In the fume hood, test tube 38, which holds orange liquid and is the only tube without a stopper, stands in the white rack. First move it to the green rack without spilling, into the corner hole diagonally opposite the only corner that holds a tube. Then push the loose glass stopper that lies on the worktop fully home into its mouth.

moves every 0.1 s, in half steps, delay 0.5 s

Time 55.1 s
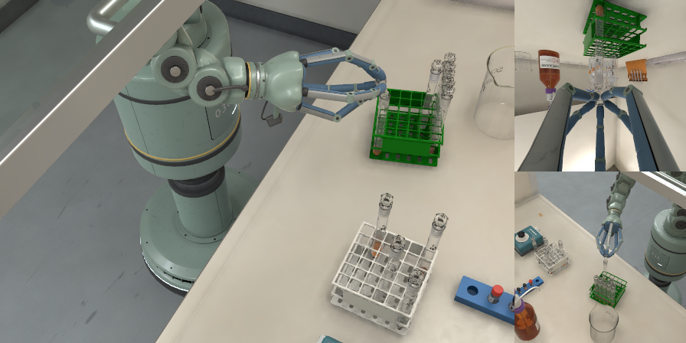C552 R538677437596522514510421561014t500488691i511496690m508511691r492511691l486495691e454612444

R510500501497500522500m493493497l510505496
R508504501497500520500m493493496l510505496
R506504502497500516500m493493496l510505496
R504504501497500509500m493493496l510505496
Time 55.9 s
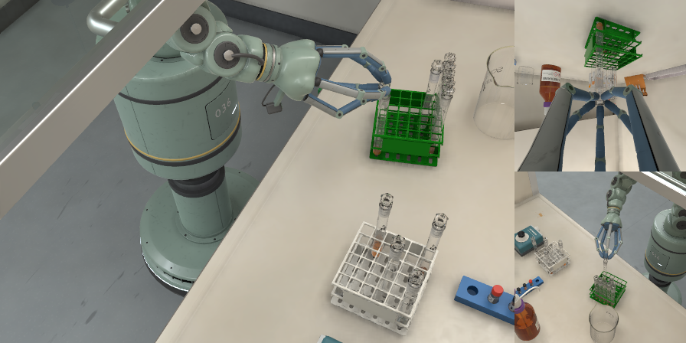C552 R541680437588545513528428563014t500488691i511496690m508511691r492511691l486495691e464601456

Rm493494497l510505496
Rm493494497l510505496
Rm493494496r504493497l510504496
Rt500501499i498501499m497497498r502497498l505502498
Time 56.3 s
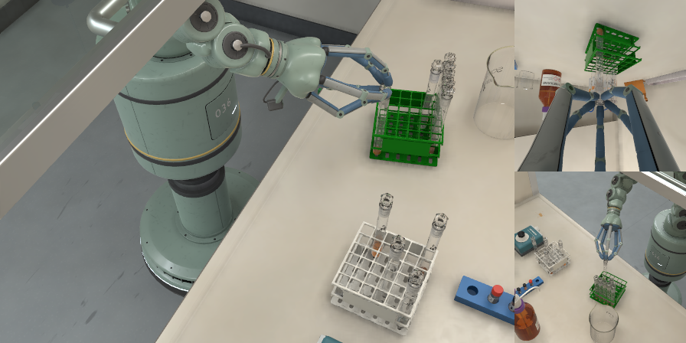C552 R541681437586549513530429564014t500488691i511496690m508511691r492511691l486495691e465601457

Rt500499500i501500500m500501500r500501500l499500500
hold
Rt500498500i502499500m501501500r499501500l498500500
Rt500497500i503499500m501502500r499502500l498499500
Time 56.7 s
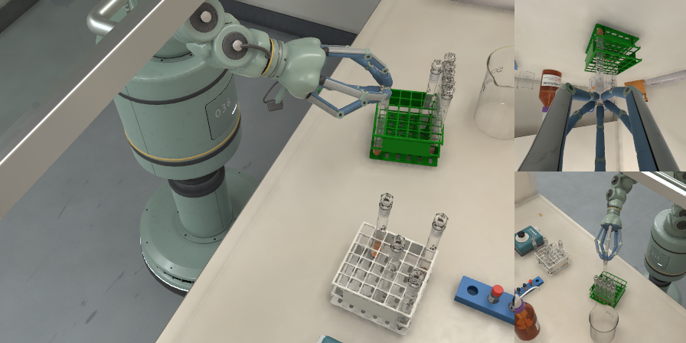C552 R541681437586549513530429564014t500488690i511496691m508511691r492511691l486495691e465601457

Rt500496500i504499500m502503500r498503500l497499500
Rt500492501i506498500m503505500r496505500l496499500
Rt500490502i506498501
Rt500489502
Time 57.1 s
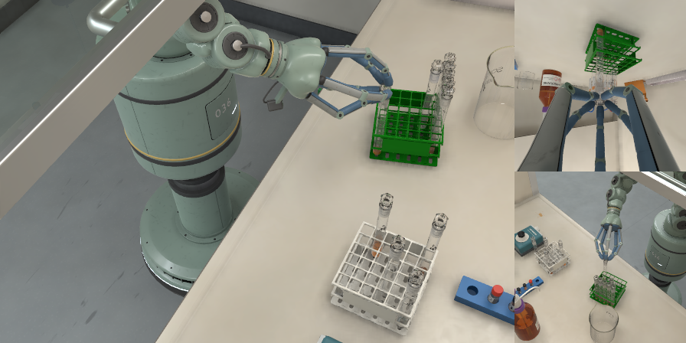C552 R541681437586549513530429564016t500487690i512496691m509512692r491512691l484495691e465601457

Rt500489503
R497494501500500506500t500489503
R496478501499500516500i499500500
R504468501499500523500t500496502i495502500m497496500r503496500l504501500
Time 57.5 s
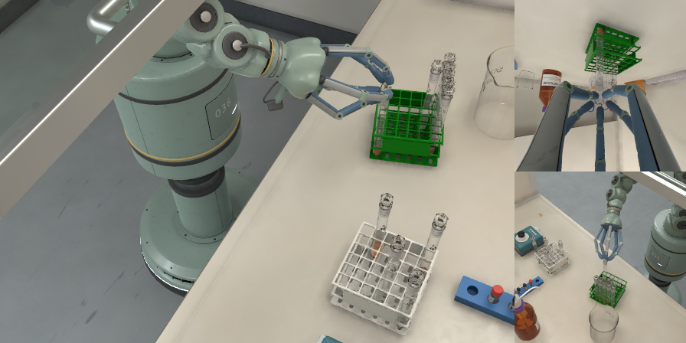C552 R541680437587548513530429564024t500484689i517494691m512516691r488516691l480494691e465601457

R516470501499500523500t500501500
R519478500497500516500i495502500m497496500
R510492501i495502500m497496500r503496500l504501500
Ri495502500m497496500
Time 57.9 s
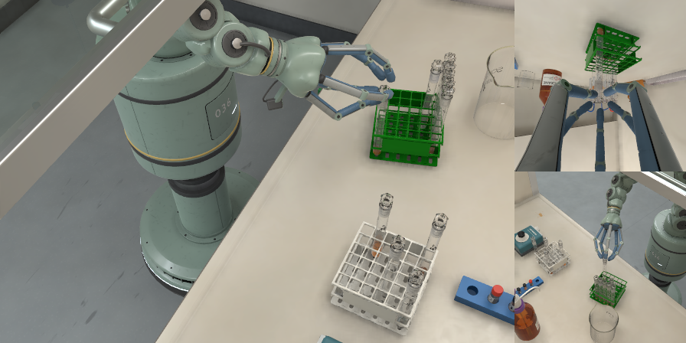C552 R540679437585551512532431565032t500478691i520493691m513517691r487518691l479493691e467598461

Ri495502500m497496500r503496500l504501501
R500500500500500500500i495502500m497496500r503496500l504501500
R500500500i495502500m497496500r503496500l504501500
Ri495502500m497496500r503496500l505502500
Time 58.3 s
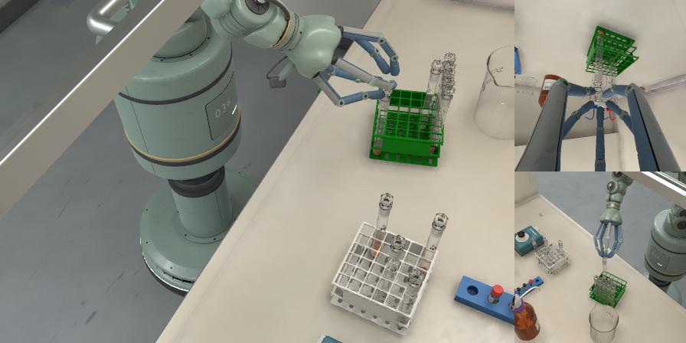C552 R542674437577563511542438566026t500475692i515495692m510513691r490514691l483495691e473594469

Ri494502500m497495500r503496500l505501500
Rm496495499r503496500l505502500
Rm496494499r504495500l506502500
Rl506502499
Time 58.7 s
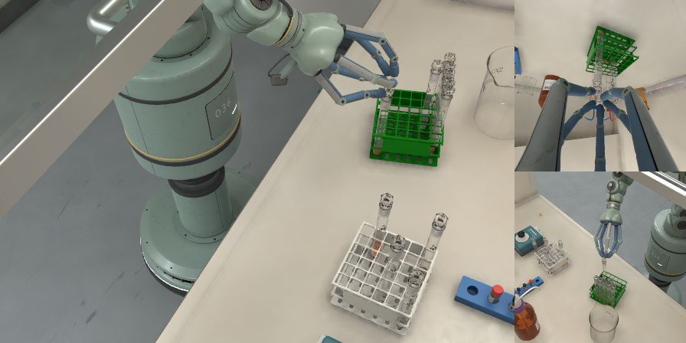C552 R542674437577563511542437566018t500475692i508497692m506508692r494509691l488496691e473594469

Rt500507498i488504494m492489494r507491495l510503495
Rt500501500i496501498m496495498r503496498l504501499
Rt500505500r503496498l504501499
Rt500503501i498501499
